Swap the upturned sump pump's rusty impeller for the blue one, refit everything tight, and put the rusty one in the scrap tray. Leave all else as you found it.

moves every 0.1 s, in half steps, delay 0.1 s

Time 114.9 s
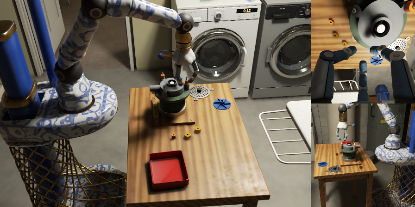C537 R522695548500600500551500586033t500475647i521513647m478512647e446606530

R518502547
R510514525501496498500
R504510509501498498500
R501504503
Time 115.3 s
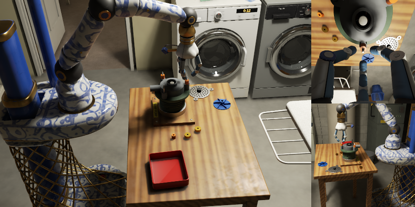C537 R525696557500600500546500589033t500475647i521513647m478512647e451609532

hold
hold
R497510498t500504500i498499500m503498500
R497522498t500506500i496497500m505497500
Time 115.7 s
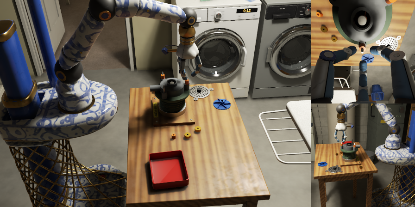C537 R525696557500600500547500588033t500475647i521513647m478512647e451609532

R498528496t500506500m505497500
R499530497t500506500i496497500m505497500
R500522500t500506500i496498500m505497500
R500514500t500506500i496498500m505497500
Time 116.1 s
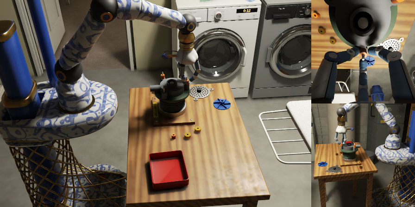C537 R525703556500600500547500588021t500483647i517510647m484509647e452610532

R498508499t500506500i496498500m505497500
Rt500502499i496497500m501499499
Rt500500499i496497500
Rt500505498i496498498m507496497
Rt500511496i490494494m514492493
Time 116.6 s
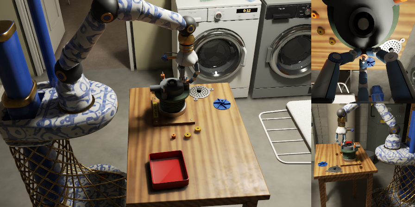C537 R525704556500600500547500588014t500487647i513507647m486508647e453610532

Rt500513494i487493492m517491491
hold
hold
Rt500512494i486492492m516491491
Rt500513493i485491490m518490489
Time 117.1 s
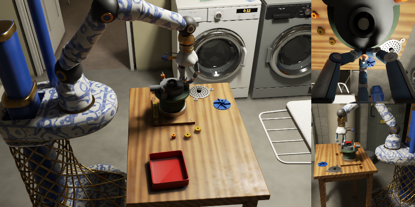C537 R525704556500600500547500588010t500489647i513508646m487507647e453610531

Rt500514492i483490489m520489488
R501496503t500515492i482489488m521489487
R499482502
R500464500
R508448498
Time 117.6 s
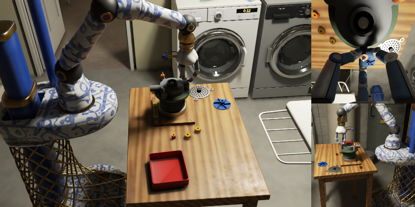C537 R525702556500600500547500588010t500489646i512507646m488506647e453610532

R521446497
R547486489t500514493i483491490m517491490
R567536483t500515492i481490488m518489488
R570568483500496500500
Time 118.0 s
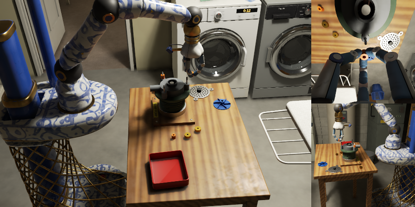C537 R532696555500600500547500588010t500489647i514507646m489507647e454611532

R562576485500492500500i480490488
R547570489501482498500
R536564492499470497500
R526560493499466497500
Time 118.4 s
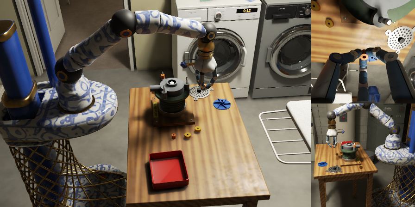C537 R544711552499600500537500593010t500489646i513507646m489507647e468624531

R520558494499466497500
R519556496499466497500
R517556496500466500500
R512558496500466500500e523542486
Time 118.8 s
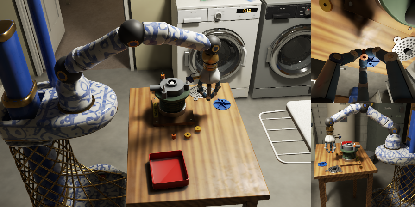C537 R549724550500600500511500599010t500489646i513507646m489507647e474633529

R508558498499468497500
R506558499499476497500
R503552499500486500500t500514493i482492489m516490490
R500540500500494500500t500511495i485494492m512492493
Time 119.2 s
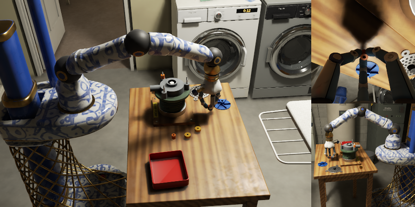C537 R550737550500600500490500600010t500489646i513507646m489507647e479641527

R500526500
R500512500i485493492
hold
Rt500512493i484491490m515491491
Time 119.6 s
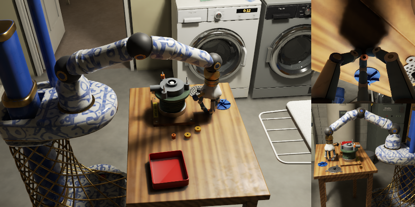C537 R550742550500600500489500599010t500489647i513508646m488507647e480644527

Rt500514493i482490489m517490490
Rt500511494i485492491m514492492
R500500500t500503499i495497498m505497498
R500498500t500499500i501500500m499500500
Rt500498500i501501500m499500500
Rt500498500i501501500m498501500
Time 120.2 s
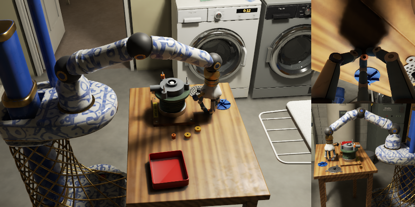C537 R550742550500600500489500599012t500488647i514508647m488507647e480644527

Rt500498500i501501500m498501500
Rt500493500i505503500m495503500
Rt500489500i509505500m492505500
R500496500i507504500
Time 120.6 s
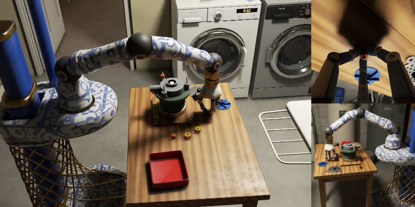C537 R550742550500600500489500599018t500485647i516509647m485509647e480644527

R500482500i503502500
R500462500
R497436501500502500500m500500499
R492416502500504500500
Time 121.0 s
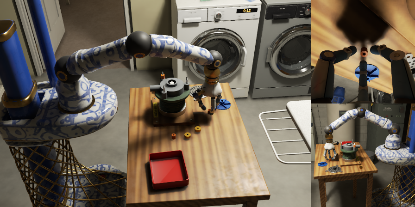C537 R551738550500600500489500599034t500476647i522513647m478513647e479642527

R486404503500510500500
R481400507499514502500
R473402509499516502500
R464406513502518501500
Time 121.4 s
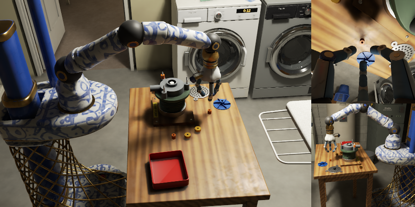C537 R548718551501600500496500600034t500475647i522513647m479513646e473631528

R452412517502518501500e452444501
R442420520499518502500
R430432524499520502500
R418444529501520503500
